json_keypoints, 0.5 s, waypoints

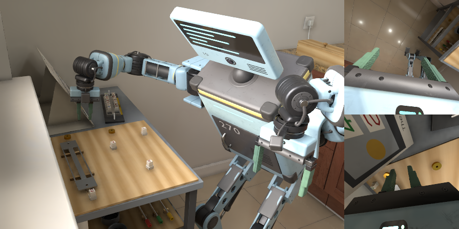R 461 -517 80, 9 -2 -100, -89 44 -9, 31. L 421 323 229, 0 0 -100, 0 -100 0, 110. Base. Camera 1056 626 697, -62 -66 -43, -74 68 3
{"right": {"points": [450.1, -514.5, 199.1, 483.9, -528.6, 82.1, 438.3, -506.3, 77.3]}, "left": {"points": [420.5, 322.8, 348.9, 420.7, 258.0, 228.9, 420.5, 388.0, 229.0]}, "base": [0.0, 0.0, 0.000]}

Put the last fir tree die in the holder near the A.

{"right": {"points": [599.5, -507.4, 192.3, 641.5, -522.0, 78.0, 595.5, -501.6, 69.9]}, "left": {"points": [420.4, 323.1, 349.0, 420.6, 258.1, 229.0, 420.4, 388.1, 229.0]}}
